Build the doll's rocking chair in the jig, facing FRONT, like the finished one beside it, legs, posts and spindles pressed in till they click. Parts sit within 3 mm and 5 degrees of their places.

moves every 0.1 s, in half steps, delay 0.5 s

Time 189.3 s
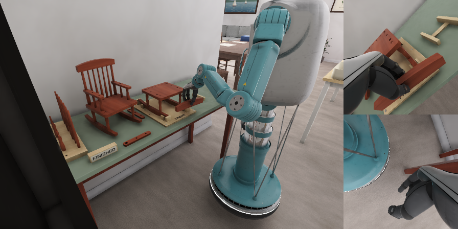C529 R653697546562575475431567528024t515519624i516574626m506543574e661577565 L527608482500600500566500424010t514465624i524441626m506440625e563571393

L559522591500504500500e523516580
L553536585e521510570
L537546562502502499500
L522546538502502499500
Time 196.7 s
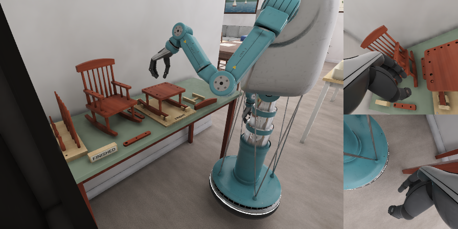C529 R653682547562575475431567528024t515519624i516574626m506543574e668563559 L487565468499600501597501476023t515472624i524434625m506434625e549559416

hold
hold
B501505497
B503514492
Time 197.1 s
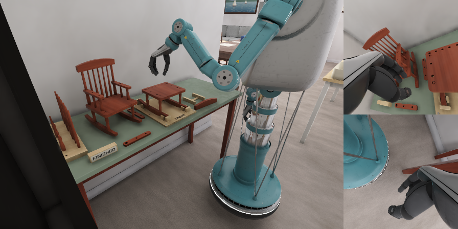C529 R653679546562575475431567527024t515519624i516574626m506543574e668560555 L486563468499600501597501476023t515472624i524434625m506434625e552555417

B505525486
B507534480
B509543475
B511551470
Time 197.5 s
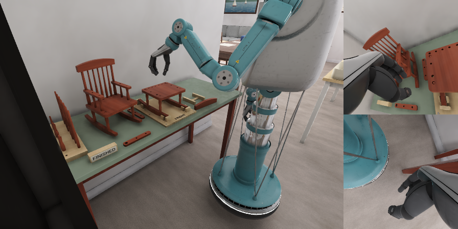C529 R654679546562575475431567528024t515519624i516574626m506543574e668560556 L486563468499600501597501476023t515472624i524434625m506434625e552555417

B513556467
B514560464
B514563463
B514564463
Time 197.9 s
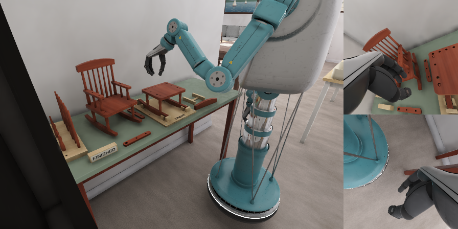C529 R650679538561575473432567530024t515519624i516574626m506543574e665560546 L480563466499600501596501472023t515472624i524434625m506434625e543555412

B514562463
B514559465
B513555468
B511549471
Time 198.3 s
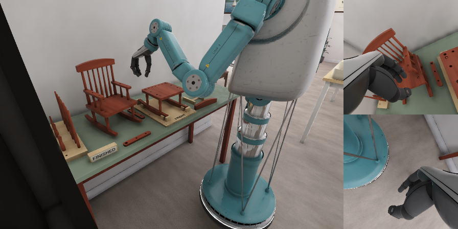C529 R640679516558575467435567537024t515519624i516574626m506543574e656560523 L463563462499600501593501462023t515472624i524434625m506434625e521555402

B509541475
B506532481
B504522487
B502512493
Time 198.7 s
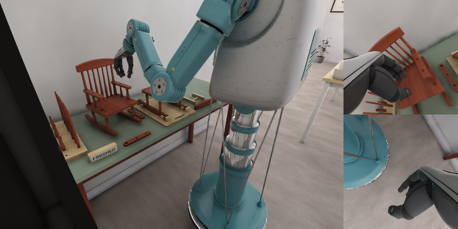C529 R626679493554575461440567544024t515519624i516574626m506543574e642560498 L444563459499600501588501452023t515472624i524434625m506434625e494555393

hold
hold
hold
hold
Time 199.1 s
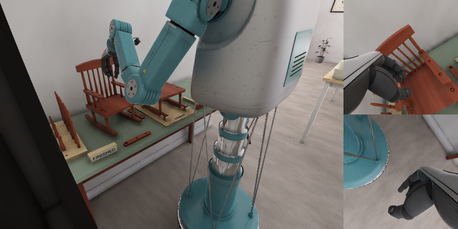C529 R614679478551575457444567549024t515519624i516574626m506543574e631560482 L431563458500600501584501445023t515472624i524434625m506434625e476555389

hold
L479508478500498500500
L455514456500494500500
L430520440500486500500
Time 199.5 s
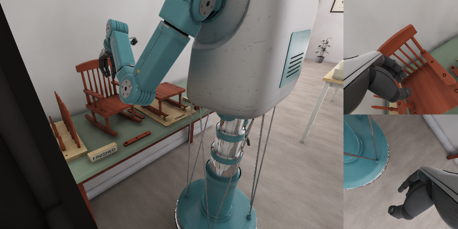C529 R613679476550575456444567549024t515519624i516574626m506543574e630560479 L429563459499600501583501444023t515472624i524434625m506434625e473555388

L415520438500478500500
L405520445500474500500
L399518454500474500500
L393520464498476501500
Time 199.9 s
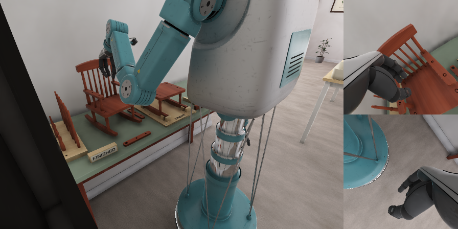C529 R613679476550575456444567549024t515519624i516574626m506543574e630560479 L428563457499600501583501445023t515472624i524434625m506434625e473555387

L390520478498478501500
L389520491498478501500
L392518499498478501500
L408516502501482502500
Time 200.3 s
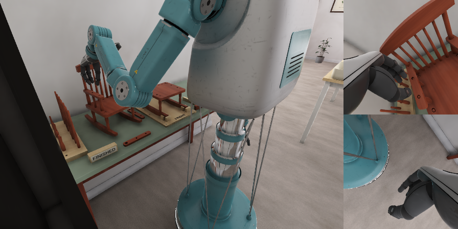C529 R613679476550575456444567549024t515519624i516574626m506543574e630560479 L411568445500600501590501457023t515472624i524434625m506434625e470553381

L430512502501486502500
L462506501499490503500
L487500501
hold
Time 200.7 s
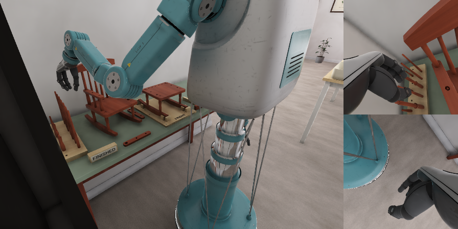C529 R613679476550575456444567549024t515519624i516574626m506543574e630560479 L388572440501600500596499472023t515472624i524434625m506434625e462546387

hold
hold
hold
hold
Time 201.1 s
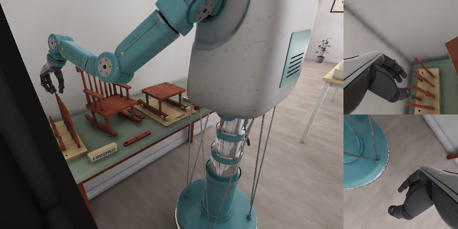C529 R613679476550575456444567549024t515519624i516574626m506543574e630560479 L373575440501600500599499483023t515472624i524434625m506434625e456539395

L499500503
hold
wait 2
L502522499500502500500
L502546499500504500500
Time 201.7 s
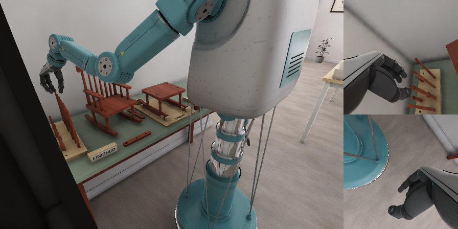C529 R613679476550575456444567549024t515519624i516574626m506543574e630560479 L373575440500600500599500483023t515472624i524434625m506434625e456539395

L502558499
L500556500
L500556500
L499554498
L500554500
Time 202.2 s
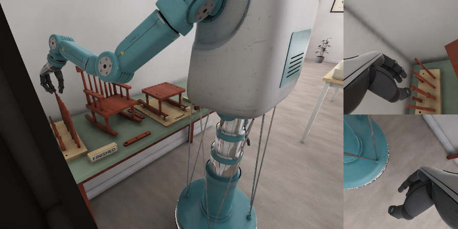C529 R613679476550575456444567549024t515519624i516574626m506543574e630560479 L372576440500600500599500483023t515472624i524434625m506434625e456539395

L500550500
L500530500
L500510500
hold
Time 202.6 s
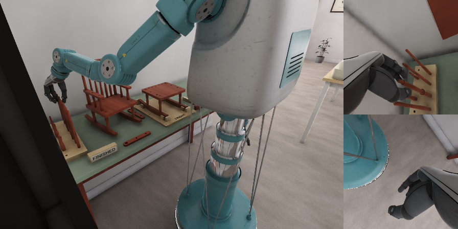C529 R613679476550575456444567549024t515519624i516574626m506543574e630560479 L373588440500600500598500482023t515472624i524434625m506434625e458541396

Lt500497500i500502500m500503500
Lt500495500i500504500m500505500
Li500504500m500505500
Lt500496500i500504500m500506500
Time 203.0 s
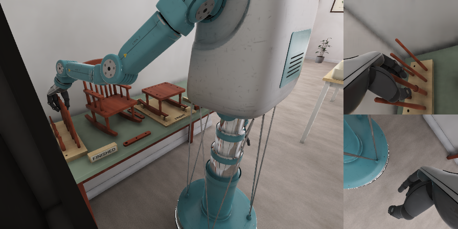C529 R613679476550575456444567549024t515519624i516574626m506543574e630560479 L373598440500600500598500482023t515472624i524434625m506434625e458541397

Lt500496500i500504500m500506500
Lt500496500i500504500m500506500
Lt500496500i500505500m500506499
Lt500496500i500505500m500506499
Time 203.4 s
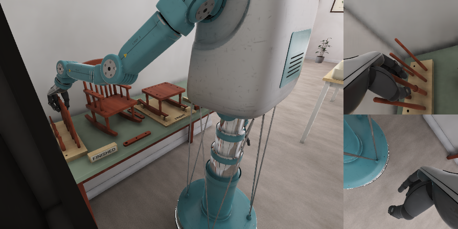C529 R613679476550575456444567549024t515519624i516574626m506543574e630560479 L373598440500600500598500482017t515469624i524437625m506438626e458541398

Lt500500499i500501500m500502500
Lt500496498i499501499m500500499
Lt501491497i499503498m500501498
Lt501489497i499504498m500503498
